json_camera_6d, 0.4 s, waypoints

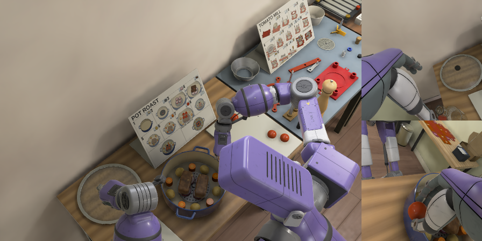R 171 153 1536, 2 58 81, -12 81 -58, 32, tips 15 22 124, 24 70 125, 6 70 125, -10 42 58. L -170 236 1101, 1 59 81, 81 47 -35, 96, tips 15 12 123, 23 -106 124, 6 -106 125, -10 -40 67. Base. Camera 2196, -1 -58 -81
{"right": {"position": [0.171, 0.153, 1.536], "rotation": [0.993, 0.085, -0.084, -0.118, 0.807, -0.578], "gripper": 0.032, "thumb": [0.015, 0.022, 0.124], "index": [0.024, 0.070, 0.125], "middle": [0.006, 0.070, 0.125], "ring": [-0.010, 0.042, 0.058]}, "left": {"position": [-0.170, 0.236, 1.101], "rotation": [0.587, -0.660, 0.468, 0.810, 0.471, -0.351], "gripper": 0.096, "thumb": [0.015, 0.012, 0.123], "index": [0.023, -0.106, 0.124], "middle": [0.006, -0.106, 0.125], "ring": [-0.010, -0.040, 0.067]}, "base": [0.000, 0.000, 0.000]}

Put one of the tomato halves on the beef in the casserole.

{"right": {"position": [0.099, 0.207, 1.527], "rotation": [0.977, 0.166, -0.132, -0.212, 0.793, -0.571], "gripper": 0.018, "thumb": [0.015, 0.030, 0.123], "index": [0.024, 0.067, 0.125], "middle": [0.006, 0.067, 0.125], "ring": [-0.010, 0.042, 0.057]}, "left": {"position": [-0.170, 0.236, 1.101], "rotation": [0.587, -0.660, 0.468, 0.809, 0.471, -0.351], "gripper": 0.096, "thumb": [0.015, 0.012, 0.123], "index": [0.023, -0.106, 0.124], "middle": [0.005, -0.106, 0.125], "ring": [-0.010, -0.040, 0.066]}, "base": [0.000, 0.000, 0.000]}
